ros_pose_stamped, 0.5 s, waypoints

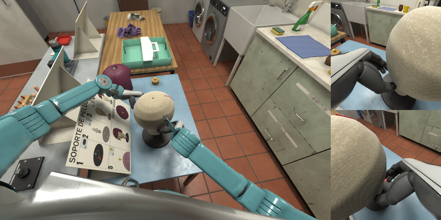R 400 67 167, 20 72 -67, 72 -57 -40, 50, tips 15 14 125, 20 79 125, 4 79 125. L 475 184 169, -44 -53 -73, -85 51 15, 38, tips 15 -21 125, 21 -73 125, 4 -74 125. Base. Head 10 54. Camera 111 13 710, 58 10 -81, 17 -98 0
right_pose: {position: {x: 0.3998, y: 0.0674, z: 0.1667}, orientation: {x: -0.851, y: -0.332, z: -0.242, w: 0.327}}
right_gripper: {position: 0.0498}
right_thumb: {thumb_x: 0.0149, thumb_y: 0.0144, thumb_z: 0.1247}
right_index: {index_x: 0.0204, index_y: 0.0794, index_z: 0.1253}
right_middle: {middle_x: 0.0040, middle_y: 0.0790, middle_z: 0.1250}
left_pose: {position: {x: 0.4746, y: 0.1842, z: 0.1693}, orientation: {x: 0.483, y: -0.794, z: 0.120, w: 0.349}}
left_gripper: {position: 0.0378}
left_thumb: {thumb_x: 0.0147, thumb_y: -0.0206, thumb_z: 0.1245}
left_index: {index_x: 0.0208, index_y: -0.0730, index_z: 0.1252}
left_middle: {middle_x: 0.0042, middle_y: -0.0737, middle_z: 0.1253}
base: {forward: 0.0000, left: 0.0000, turn_left: 0.000}
head: {pan: 0.176, tilt: 0.941}

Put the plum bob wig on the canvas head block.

right_pose: {position: {x: 0.3825, y: 0.0370, z: 0.2329}, orientation: {x: -0.850, y: -0.334, z: -0.243, w: 0.328}}
right_gripper: {position: 0.0668}
right_thumb: {thumb_x: 0.0148, thumb_y: 0.0073, thumb_z: 0.1238}
right_index: {index_x: 0.0211, index_y: 0.0860, index_z: 0.1253}
right_middle: {middle_x: 0.0040, middle_y: 0.0868, middle_z: 0.1261}
left_pose: {position: {x: 0.4920, y: 0.2114, z: 0.2294}, orientation: {x: 0.481, y: -0.795, z: 0.120, w: 0.350}}
left_gripper: {position: 0.0646}
left_thumb: {thumb_x: 0.0149, thumb_y: -0.0092, thumb_z: 0.1237}
left_index: {index_x: 0.0211, index_y: -0.0843, index_z: 0.1256}
left_middle: {middle_x: 0.0042, middle_y: -0.0846, middle_z: 0.1254}
base: {forward: 0.0000, left: -0.0002, turn_left: 0.000}
